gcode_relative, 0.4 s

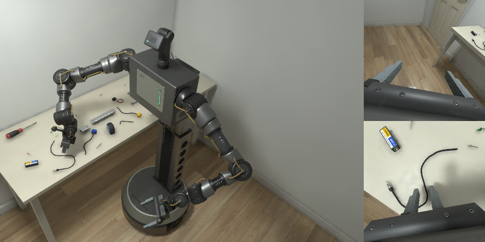R 524 -302 64, 23 -21 -95, -67 -74 0, 26. L 467 372 120, 68 -47 -55, -55 -83 3, 110. Base. Camera 949 878 1404, -58 -45 -67, -69 71 12

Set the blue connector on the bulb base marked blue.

T1 G91 G1 X0.0 Y0.0 Z-3.0
